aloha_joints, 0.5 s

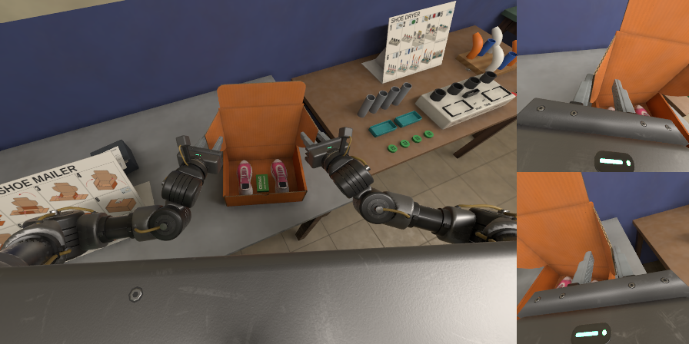R joints 23 43 -71 121 39 -42 30, 540 -184 225, 91 27 -31, 28 -96 0, 36. L joints 31 30 -86 119 64 -49 14, 533 115 227, 92 -24 -31, -25 -97 0, 36. Torso joints 866. Base. Camera 118 -3 764, 48 -2 -87, -5 -100 0
[0.536, 0.530, -1.498, 2.074, 1.110, -0.849, 0.244, 0.33, 0.405, 0.749, -1.232, 2.107, 0.683, -0.740, 0.529, 0.32, 0.866, 0.000, 0.000, 0.000]

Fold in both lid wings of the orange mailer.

[0.286, 0.150, -1.218, 1.983, 1.451, -0.704, -0.326, 0.00, 0.239, 0.369, -1.116, 2.093, 1.228, -0.766, -0.135, 0.00, 0.865, 0.000, 0.000, 0.000]
